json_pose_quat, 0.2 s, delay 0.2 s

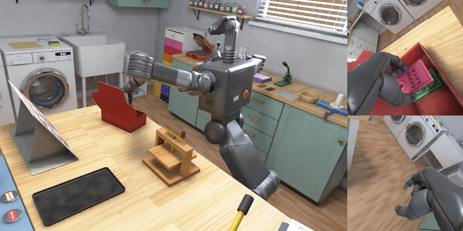R 407 -262 919, 5 1 -100, 94 34 5, 26, tips 15 19 125, 15 75 126, 6 44 74, -10 40 66, -21 39 60. L 419 366 889, -2 11 -99, -98 -19 0, 53, tips 15 -12 125, 21 -80 125, 4 -80 125, -12 -76 121, -28 -76 109. Base. Camera -630 1173 1522, 57 -68 -46, -73 -68 10
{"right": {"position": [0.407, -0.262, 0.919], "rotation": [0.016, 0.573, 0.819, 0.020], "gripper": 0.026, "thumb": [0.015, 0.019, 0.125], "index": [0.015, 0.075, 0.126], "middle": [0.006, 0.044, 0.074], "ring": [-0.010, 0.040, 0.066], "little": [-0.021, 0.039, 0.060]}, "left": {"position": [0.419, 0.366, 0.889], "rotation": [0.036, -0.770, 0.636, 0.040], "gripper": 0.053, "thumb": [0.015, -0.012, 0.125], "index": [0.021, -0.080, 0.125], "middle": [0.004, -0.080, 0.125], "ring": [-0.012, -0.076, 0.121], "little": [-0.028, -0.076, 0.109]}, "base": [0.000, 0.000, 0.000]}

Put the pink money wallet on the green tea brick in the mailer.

{"right": {"index": [0.015, 0.075, 0.125], "middle": [0.006, 0.043, 0.074], "little": [-0.021, 0.039, 0.059]}, "left": {"position": [0.418, 0.366, 0.860], "gripper": 0.038, "thumb": [0.016, -0.030, 0.122], "index": [0.021, -0.069, 0.124], "middle": [0.004, -0.073, 0.124], "ring": [-0.012, -0.076, 0.122]}}
